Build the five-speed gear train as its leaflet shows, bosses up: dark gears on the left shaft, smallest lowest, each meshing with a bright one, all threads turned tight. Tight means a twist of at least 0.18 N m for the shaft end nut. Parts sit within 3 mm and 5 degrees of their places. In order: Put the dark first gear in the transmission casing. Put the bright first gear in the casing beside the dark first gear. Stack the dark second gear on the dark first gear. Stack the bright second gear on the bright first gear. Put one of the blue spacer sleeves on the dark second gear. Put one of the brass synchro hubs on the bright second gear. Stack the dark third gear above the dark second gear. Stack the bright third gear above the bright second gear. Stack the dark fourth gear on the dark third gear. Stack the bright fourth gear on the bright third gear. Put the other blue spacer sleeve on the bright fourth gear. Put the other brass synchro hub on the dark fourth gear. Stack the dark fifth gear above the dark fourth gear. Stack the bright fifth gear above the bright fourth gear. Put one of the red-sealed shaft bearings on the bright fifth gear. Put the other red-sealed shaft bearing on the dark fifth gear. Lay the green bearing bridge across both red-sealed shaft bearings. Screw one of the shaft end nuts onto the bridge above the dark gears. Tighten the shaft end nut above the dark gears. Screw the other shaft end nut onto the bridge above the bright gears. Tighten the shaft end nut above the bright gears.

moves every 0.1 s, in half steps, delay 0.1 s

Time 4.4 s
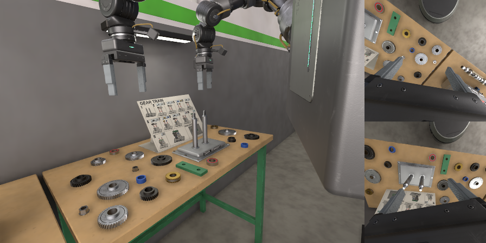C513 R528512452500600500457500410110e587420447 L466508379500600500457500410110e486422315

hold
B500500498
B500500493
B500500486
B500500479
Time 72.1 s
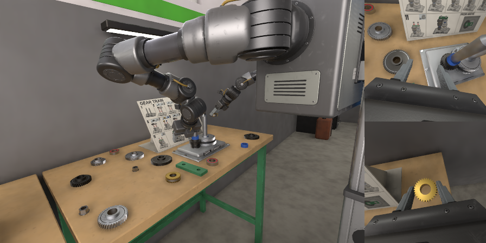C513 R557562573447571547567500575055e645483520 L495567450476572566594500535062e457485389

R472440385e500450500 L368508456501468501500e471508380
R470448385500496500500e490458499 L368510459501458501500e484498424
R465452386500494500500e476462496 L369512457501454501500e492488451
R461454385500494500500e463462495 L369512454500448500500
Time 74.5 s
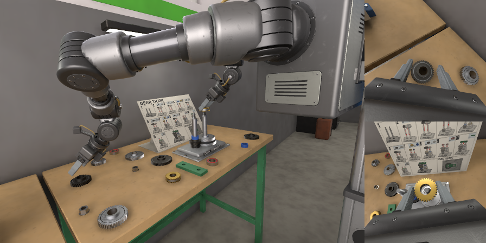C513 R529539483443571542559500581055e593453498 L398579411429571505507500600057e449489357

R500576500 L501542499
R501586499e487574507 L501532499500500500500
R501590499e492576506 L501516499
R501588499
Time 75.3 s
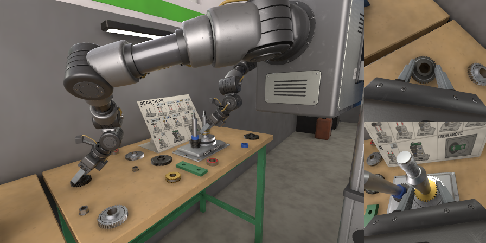C513 R529569483443571542559500581055e590479500 L398586411429571505507500600051e450494359

hold
R501502499
hold
hold
R500498500
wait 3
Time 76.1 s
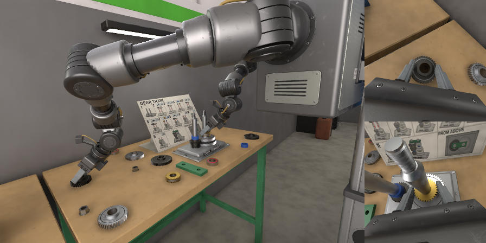C513 R529571483443571542559500581055e591482501 L398586411429571505507500600051e450494359

R500500500500500500515 L500500500500500500460
L500500500500500500460
L500500500500500500460
L500500500500500500490
R506496497 L500492500500500500490
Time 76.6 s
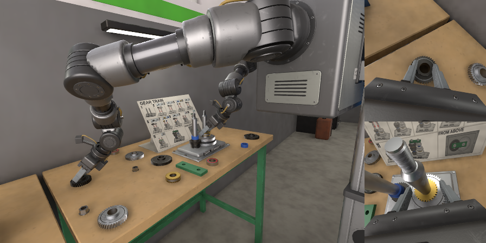C513 R529571483443571542559500581070e591482501 L398586411429571505507500600037e450494359

R521490490 L500474500500500500490
R545482485 L500446500
R579480487500502500500 L503416500
R605482504500508500492e497476494 L509398503
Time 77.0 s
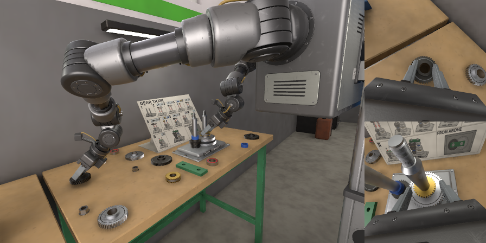C513 R532569482443571542559500581070e591481501 L398582411430571505508500600037e450492358

R619490529500512500500e493462496 L521400510
R618498556500516500500e507466507 L544414520
R617506574501518499500e542486532 L573430534e502466535
R613512581501520499500 L596440551500504500500e505450566
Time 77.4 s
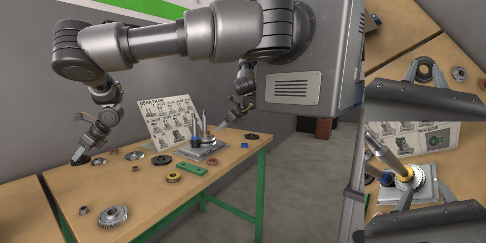C513 R554567486445570545564500577062e592475501 L402564413430571506508500600037e449483355

R613516584500522500500e634528577 L610446562500512500500e513428585
R609520577500520500500e681546583 L609458557499520501500e517428580
R594514560500516500500e706552571 L591466546499522501500e517444563
R577514541500512500500e720564545 L573476537499520501500e519456549
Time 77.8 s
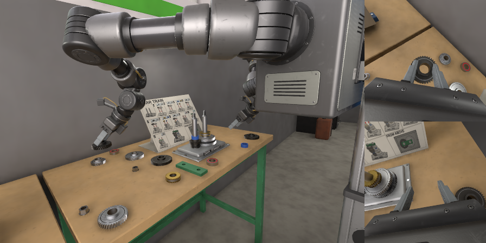C513 R575569502452571552574500568062e616479515 L421554423430571511515499599037e451472368

R566512530500510500500e744590515 L561480531499520499500e518462542
R561510526500508500500e750606480 L561480534500520500500e518468536
R563508524501506501500e731598448 L566478536500522500500e513476535
R561506523501506501500e695580433 L569476538500524500500e520468536
